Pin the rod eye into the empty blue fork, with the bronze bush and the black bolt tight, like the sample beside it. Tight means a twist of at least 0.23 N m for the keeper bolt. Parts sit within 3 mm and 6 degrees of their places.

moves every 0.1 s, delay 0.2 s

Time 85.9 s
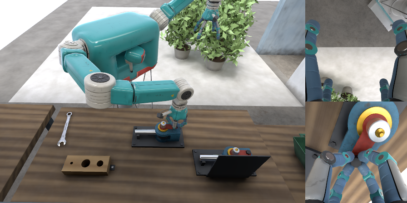C545 R528654370500600500551500586012t500487622i513500622m500513622r487500622e458586353 L575592481501600500428500430126t500573623i573500623m500427623r427500623e568554552

R500499501500554500500
R499499501500553500500t500508496i488500493m500489494r510500495
R500498501500553500500t500509495i486500492m500487493r512500493e500495501
R500498501500554500500t500507496i489499494m500489494r510499495
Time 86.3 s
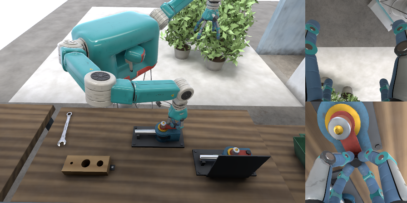C545 R528654370500600500598500522013t500487622i513500622m500513623r486500622e459585353 L575592481501600500428500430126t500573623i573500623m500427623r427500623e568553552

R500498501500554500500
R499498500500553500500t500509495i487499493m500487493r511499494
R499498501500553500500t500507496i489499494m500489494r510499495e501495501
R500498501500554500500i489499494r510499495
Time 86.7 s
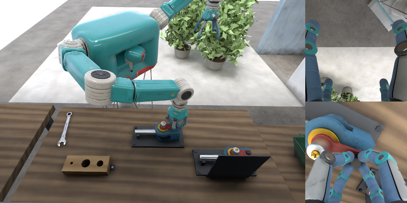C545 R528654370500600500583501445013t500487622i513500622m500513622r486500622e459584353 L575592481501600500428500430126t500573623i573500623m500427623r427500623e568553552

R500498501500554500500i489499494r510499495
R499498501500554499500i489499494r510499495e501494501
R499498501500553500500i489499494r510499495
R500498501500554500500i489499494r510499495
